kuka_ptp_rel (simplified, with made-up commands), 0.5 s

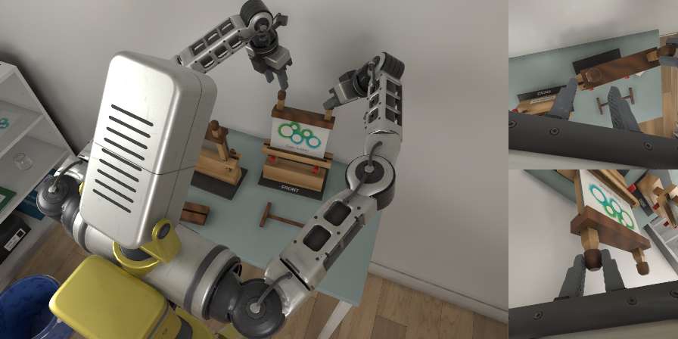R joints 105 19 -103 37 -48 79 137, 637 -129 324, 15 52 -84, -87 48 14, 23. L joints 100 2 -62 44 -105 100 24, 597 22 371, 23 -17 -96, -31 -95 10, 44. Torso joints 392. Base. Camera -99 -302 1006, 52 30 -80, 48 -87 -1

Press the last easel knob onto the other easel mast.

R: PTP_REL {A1 -0.86, A2 1.05, A3 -0.17, A4 2.01, A5 -0.27, A6 -1.55, A7 0.17}
R: GRIP(0.4)
L: PTP_REL {A1 0.13, A2 -0.30, A3 -0.04, A4 -0.69, A5 -0.03, A6 -0.08, A7 -0.34}
